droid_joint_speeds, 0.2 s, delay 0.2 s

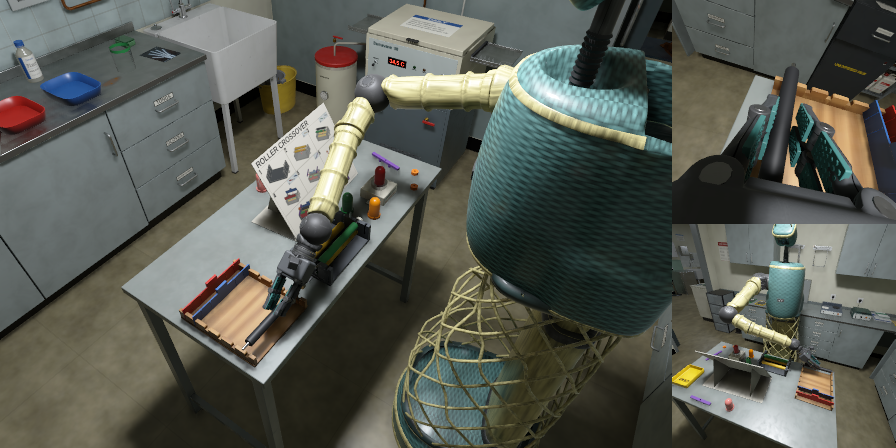R joints 76 10 69 101 33 21 46, 580 353 94, 13 80 -59, 99 -16 0, 24. Torso joints 845. Base. Camera 134 951 1105, 30 -65 -70, -91 -42 0

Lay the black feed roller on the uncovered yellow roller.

[0.27, 0.32, -0.05, 0.36, 0.12, -0.03, 0.00, 1.00, -0.001, 0.000, 0.000, 0.00]
